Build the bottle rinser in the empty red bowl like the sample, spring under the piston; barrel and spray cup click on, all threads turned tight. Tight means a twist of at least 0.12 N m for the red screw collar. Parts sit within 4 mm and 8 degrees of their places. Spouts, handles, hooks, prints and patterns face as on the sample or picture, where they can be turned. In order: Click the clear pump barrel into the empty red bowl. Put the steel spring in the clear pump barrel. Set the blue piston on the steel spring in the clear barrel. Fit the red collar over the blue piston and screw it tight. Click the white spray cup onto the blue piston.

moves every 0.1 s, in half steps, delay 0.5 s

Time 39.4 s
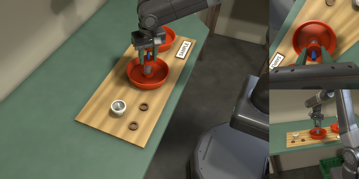C549 R507657422500600500403500478039e583550403

R502502501500608500500
R502502501500600500500
R503502500500564500500
hold
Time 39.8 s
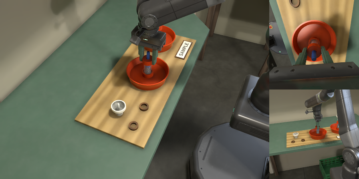C549 R507658422501600500416500554039e583550403

hold
R502502501500500500500
hold
R503502500500500500511
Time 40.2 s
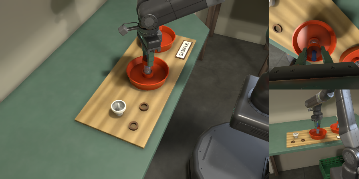C549 R507658422501600500478500597039e583550403

hold
hold
hold
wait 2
R500498500500492500500
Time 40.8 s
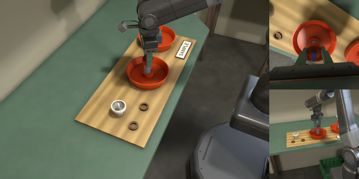C549 R507658422500600500489500599039e583550403

R500498500499454502500
R502498501499414502500
R503498500502396501500
R503498500502392501500
